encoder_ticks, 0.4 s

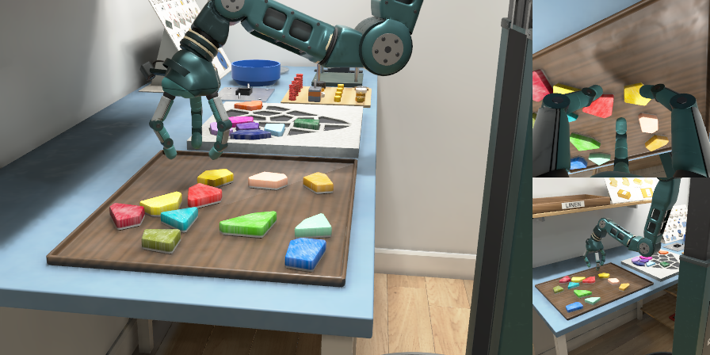R joints -11 8 105 14 -76 158, 470 104 78, 0 -1 -100, -82 -57 1, 63, tips 0 -40 153, 34 20 152, -35 20 153. Torso joints 716. Base. Camera 262 1184 395, 8 -94 -32, -100 -8 0
1919,2143,3242,2212,1180,3845,63,0,-40,153,34,20,152,-35,20,153,716,0,0,2048

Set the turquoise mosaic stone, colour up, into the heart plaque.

1741,2221,3103,2247,1231,3791,63,0,-40,152,34,20,152,-34,20,153,716,0,0,2048
